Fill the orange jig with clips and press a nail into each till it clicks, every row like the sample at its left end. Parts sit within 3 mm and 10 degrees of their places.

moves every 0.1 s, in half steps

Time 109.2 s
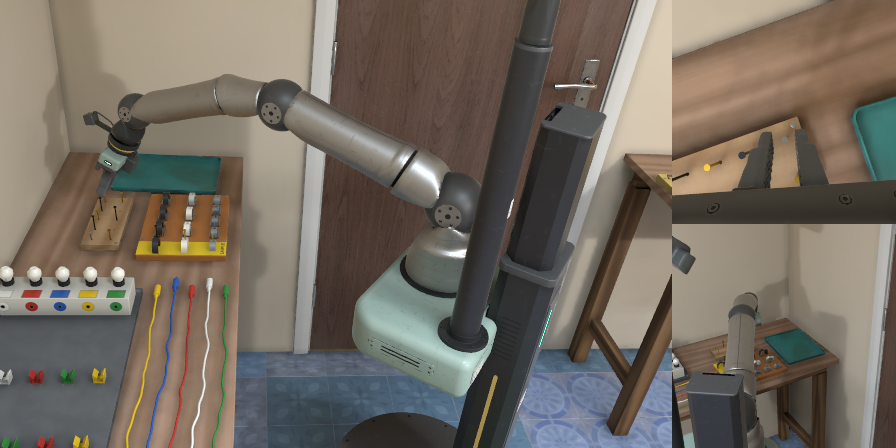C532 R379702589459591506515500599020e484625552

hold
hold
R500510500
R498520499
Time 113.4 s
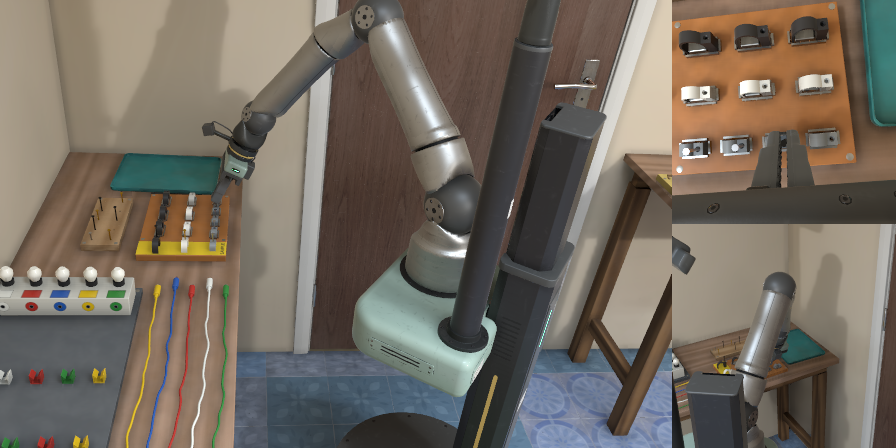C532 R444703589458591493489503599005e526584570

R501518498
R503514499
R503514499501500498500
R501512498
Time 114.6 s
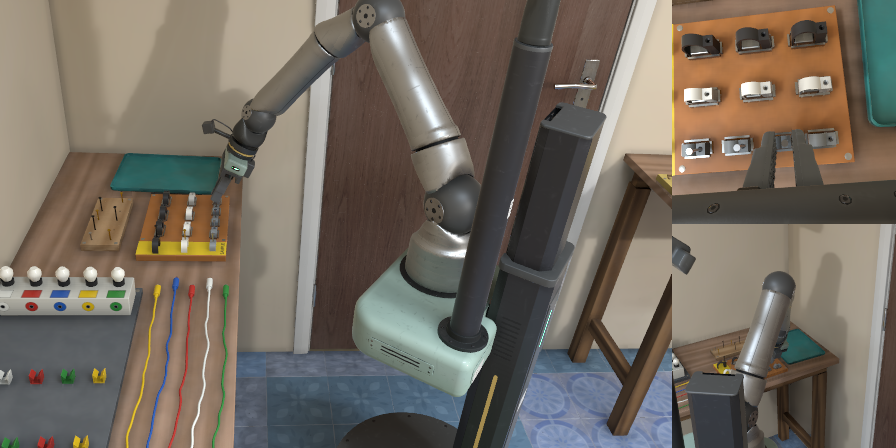C532 R444700589458591493489502599021e527583569

R461456476502500494500
R433472457501500491500
R418490447502500489500
R414502444502500489500
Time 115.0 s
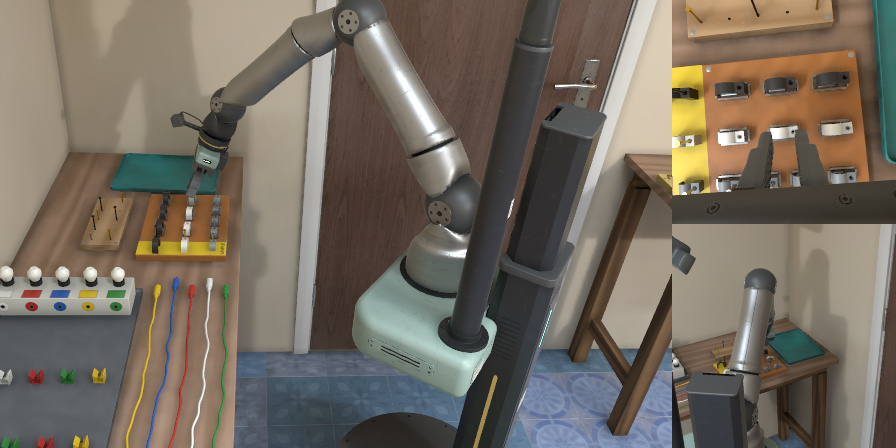C532 R429695579464593495489502599020e517582558

R413508443502500489500
R413506443502500489500
R413506443502500489500
R414508444501500491500
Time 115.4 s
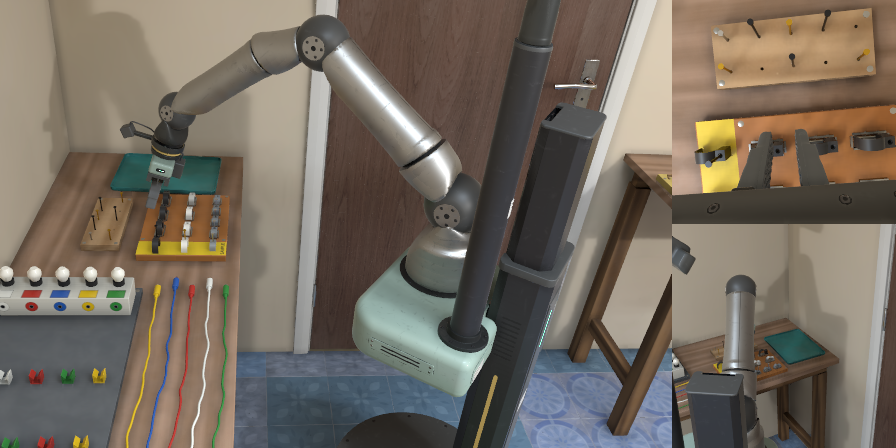C532 R410696567472596496489501599020e501591547

R414506444501500491500
R414506444502500489500
R413508443502500489500
R417512448503500492500
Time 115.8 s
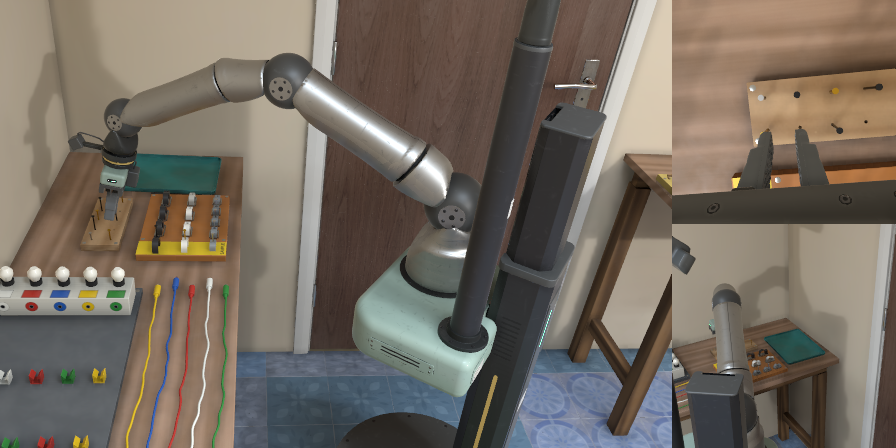C532 R391698554480598497489501599020e487607539

R438518460502500494500
R459524475
R481516489
R493504496
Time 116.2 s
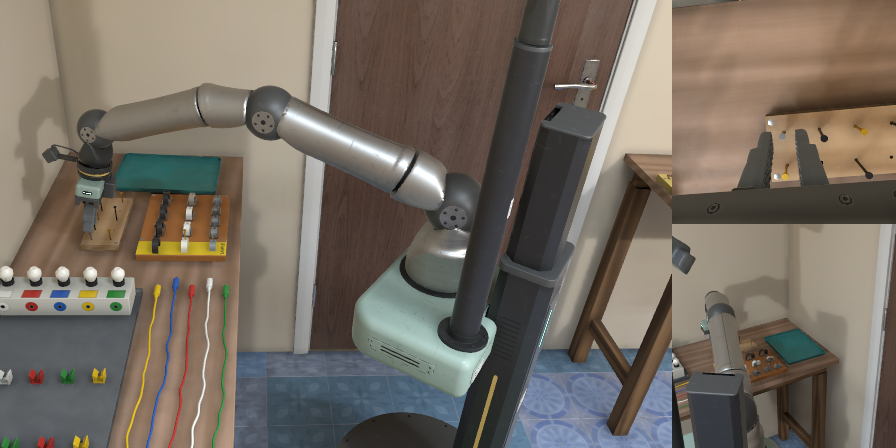C532 R383702549483598498489501599020e480622535

hold
hold
R500512500
R500522500501498498500
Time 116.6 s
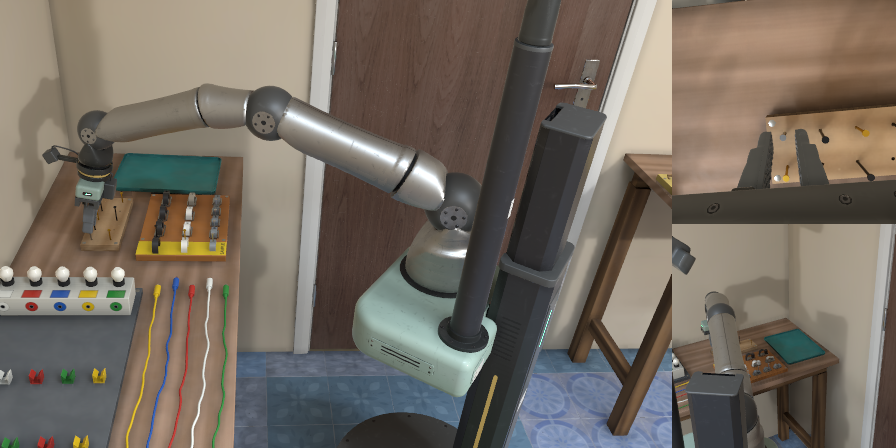C532 R383703549482598498489500599020e480622535

R499526497
R498520499
R500510500
hold
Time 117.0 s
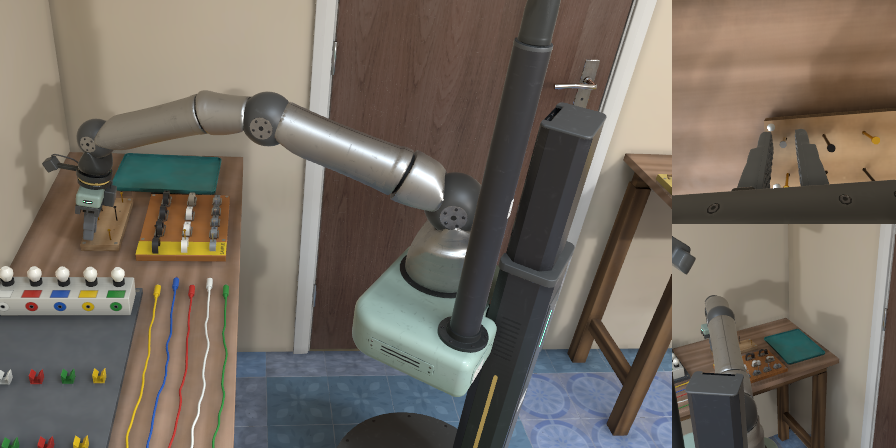C532 R383707549483599498488500599020e479625535

hold
R500500500500500500479
hold
hold
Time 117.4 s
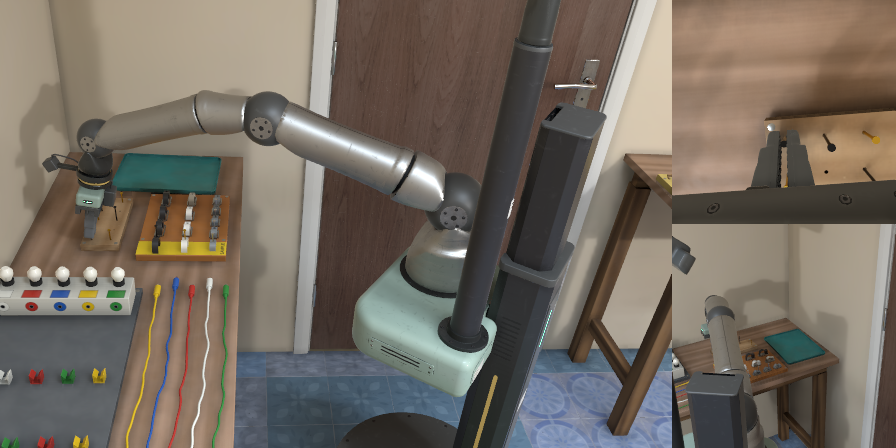C532 R383707549483599498488500599005e479625535

hold
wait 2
R500474500
R507452504
R529448525
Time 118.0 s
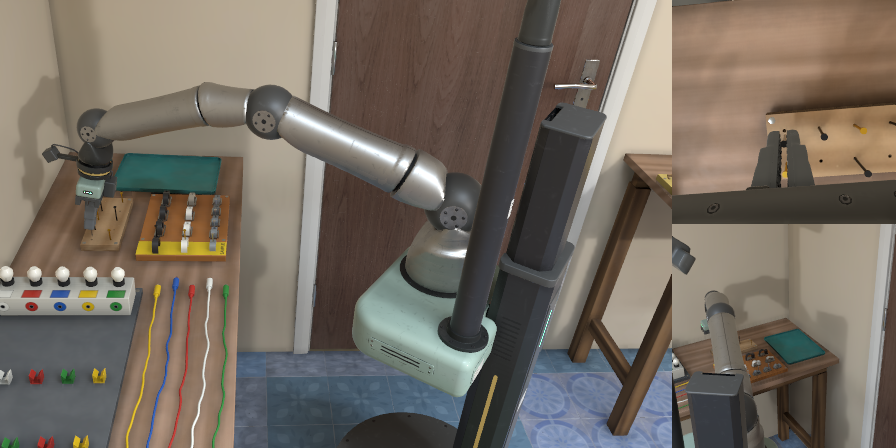C532 R385700550483599498488500599005e480621535

R553462546
R569476559497502501500
R576488563
R578494567
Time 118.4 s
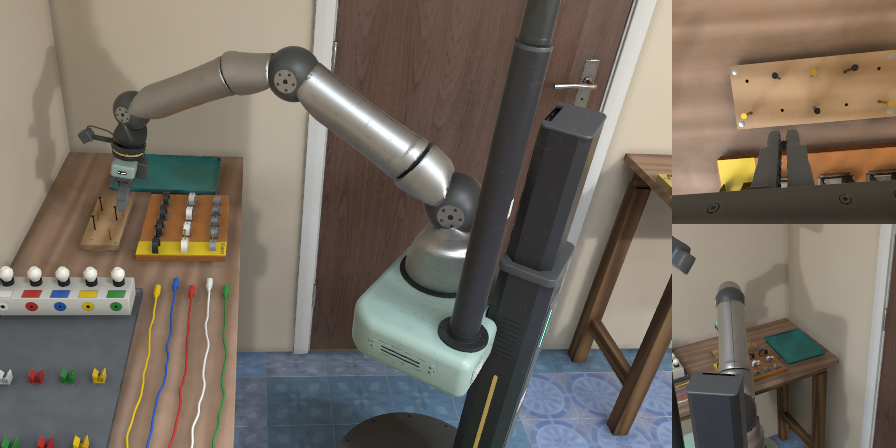C532 R400696563482598497489501599005e489605541

R576494566
R576496566
R576494566497500501500e543460529
R576494566e543464529
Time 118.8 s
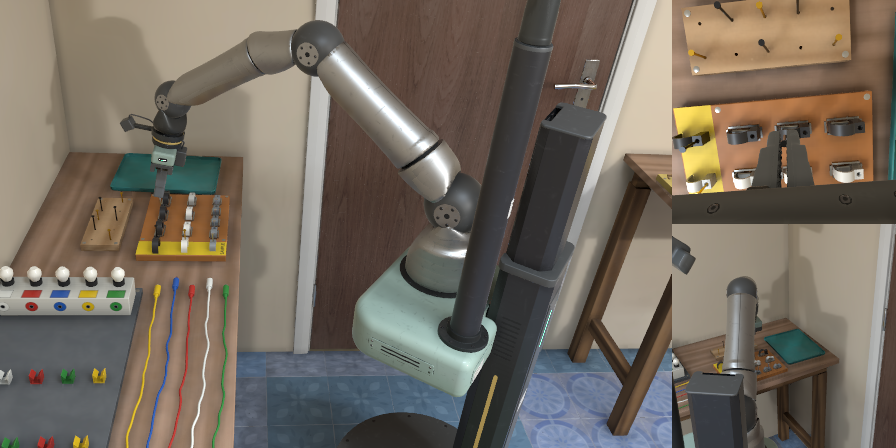C532 R417694578482598496489502599005e499594549

R576494566
R577496564
R574496565498500499500
R574498565
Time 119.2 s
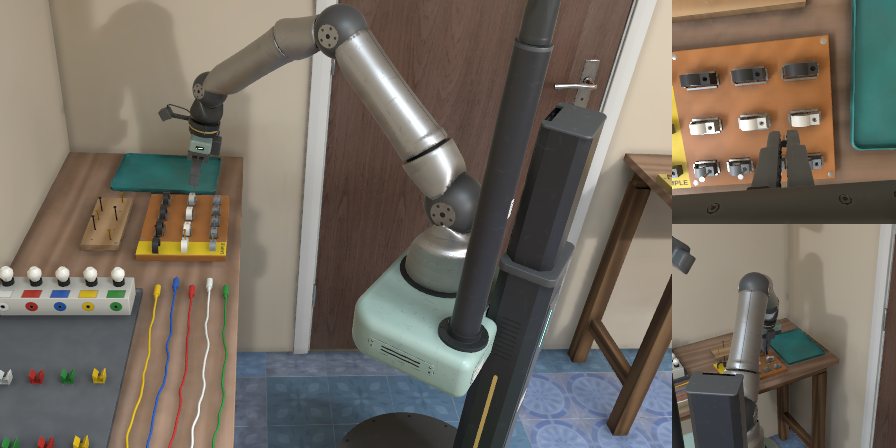C532 R434693592482598495489503599005e509588556

R571504563
R550518544
R528530524
R510524510500500500500
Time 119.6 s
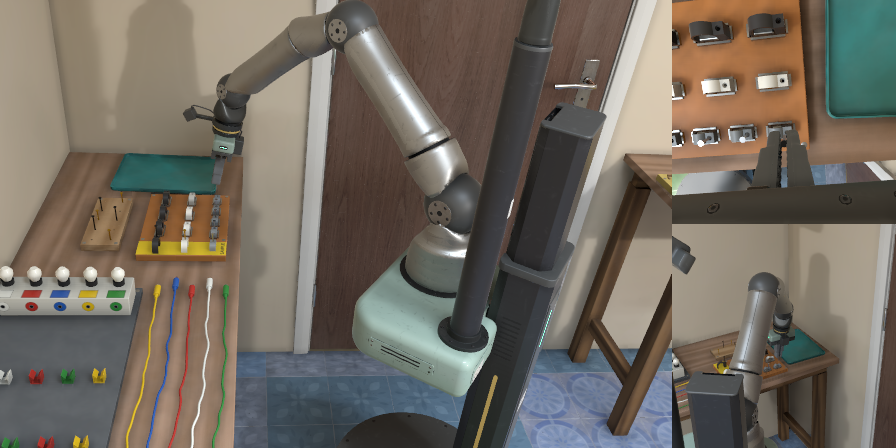C532 R443698601482598495489503599005e515587562

hold
R500500500
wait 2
R500502500502500501500
R500506500504500501500
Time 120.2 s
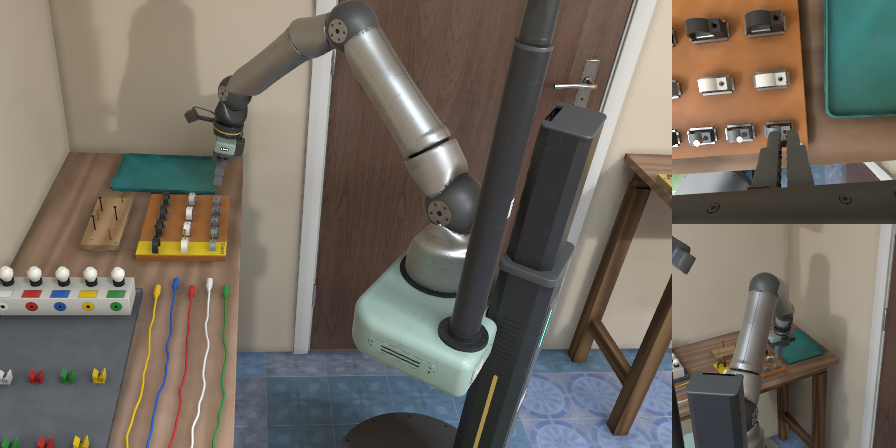C532 R443698601482598496489502599005e515587562

R500512500504500501500
R498514499504498501500
R501516498
R501520498
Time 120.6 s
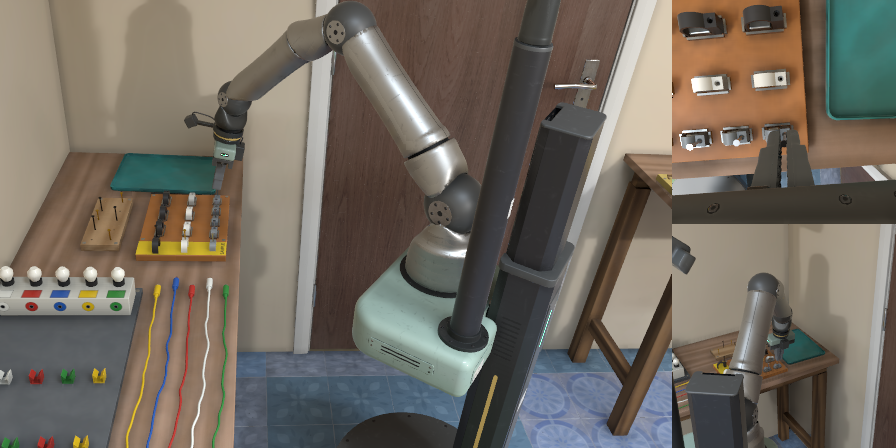C532 R443701601481598498488499599005e513588562

R503522499
R503522499
hold
R501512498
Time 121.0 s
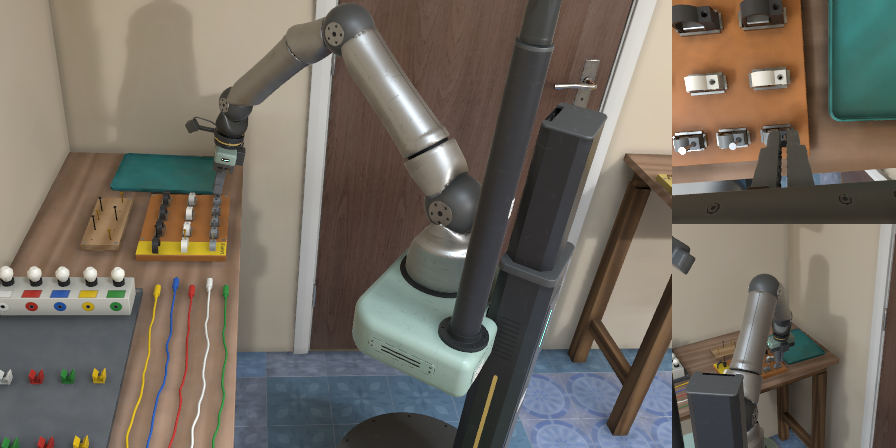C532 R444704601481598499488499599005e513589563

hold
hold
R503506499499502497510
R502502501
R502500501
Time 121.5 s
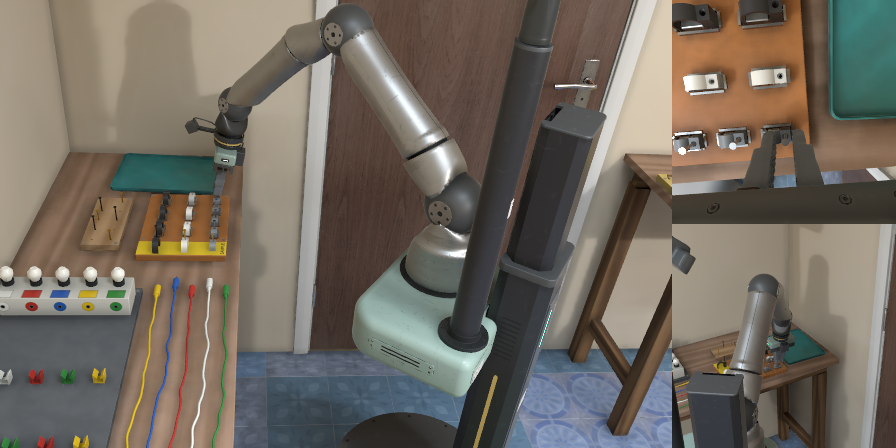C532 R444704601482598499489499599015e513589562

R500492500
R497472498
R491454492500500500505
R470454470499500497500
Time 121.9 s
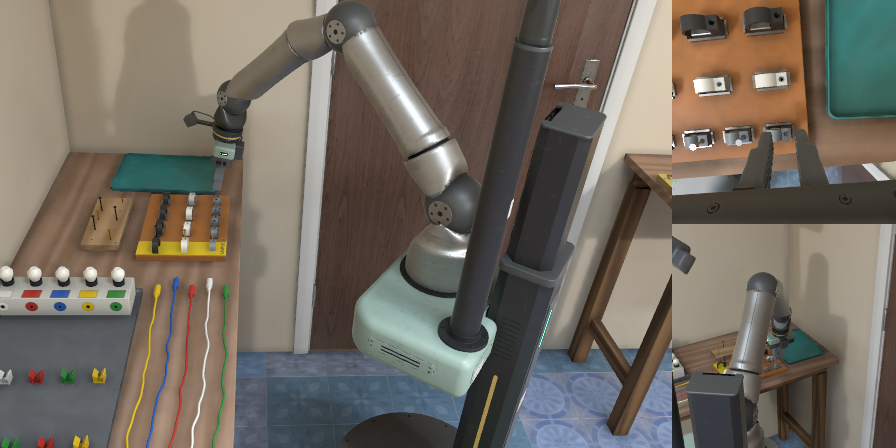C532 R443698600482598499489499599020e514587560

R446468444499498494500
R432488432500500493500
R432500430501500491500
R428504427501500491500
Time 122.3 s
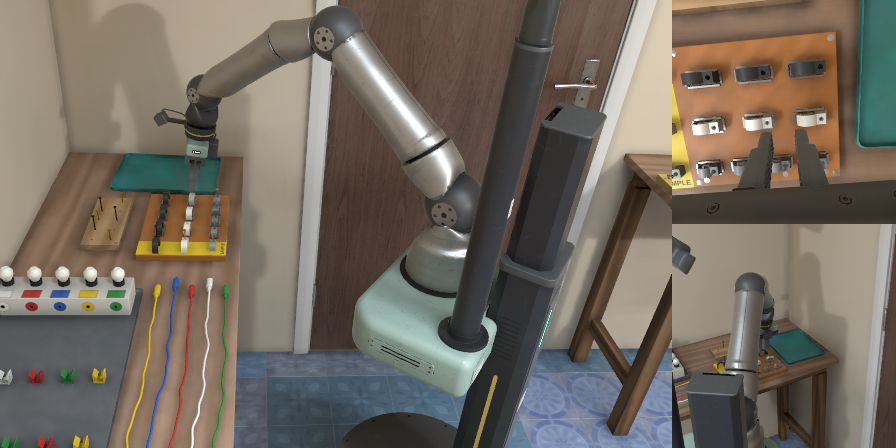C532 R431694588486599498489500599020e506589552

R428504427502500494500
R428504427502500494500
R428504427500500493500
R428504427500500493500
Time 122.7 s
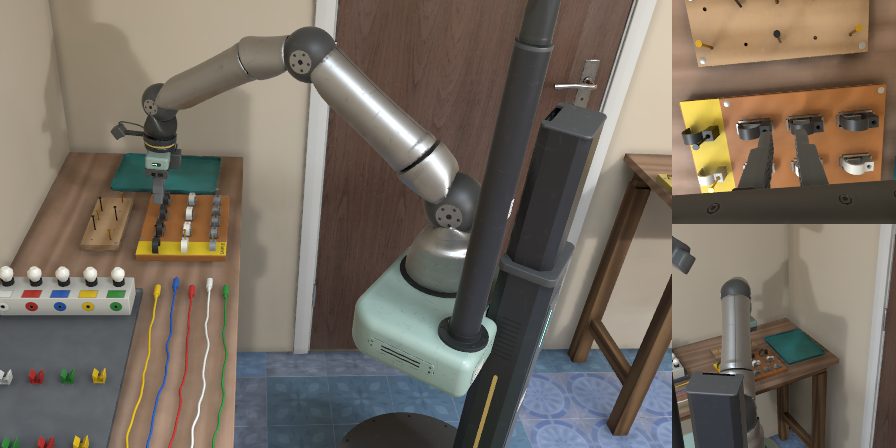C532 R413695570493600499489500599020e495597544

R428504427500500493500
R428506427500500493500
R434510434500500493500
R450516449501500496500
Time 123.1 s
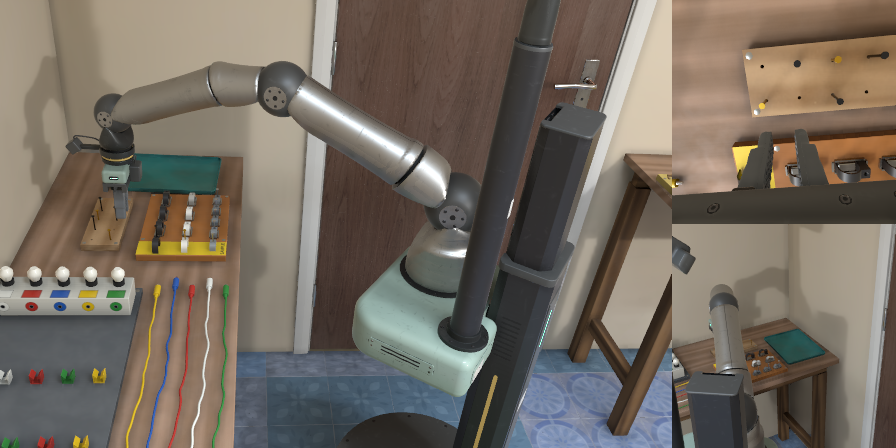C532 R398697554499600499489500599020e484613536

R468524466
R484516484500500500500
hold
hold
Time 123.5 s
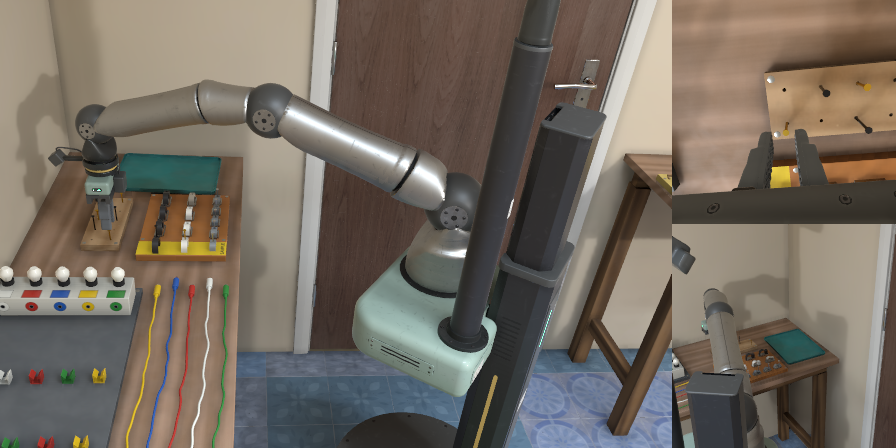C532 R394700549500600500489500599020e480620534

hold
hold
R501512503
R499522504
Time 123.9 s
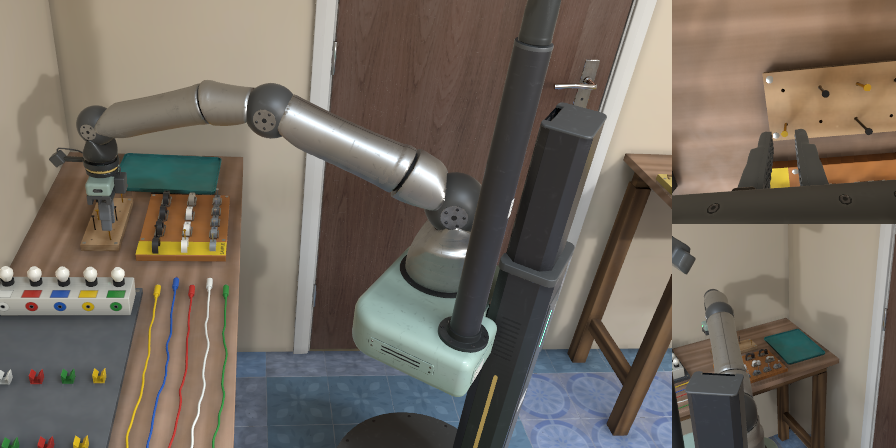C532 R394701550500600500489500599020e480620534

R499524502
R500520500
hold
R500504500
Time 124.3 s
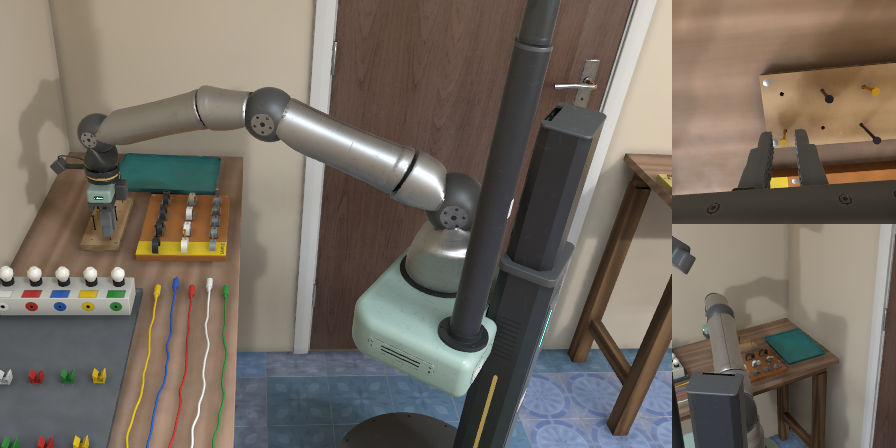C532 R394705550500600500489500599020e480622534

hold
R500500500500500500480
hold
hold
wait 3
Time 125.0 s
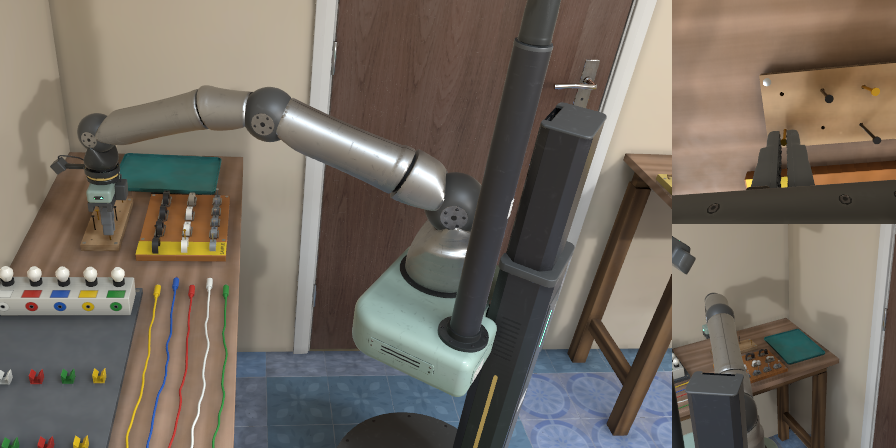C532 R394705550500600500489500599005e480622534

R500478500
R506458502
R531456511
R558466525498500499500
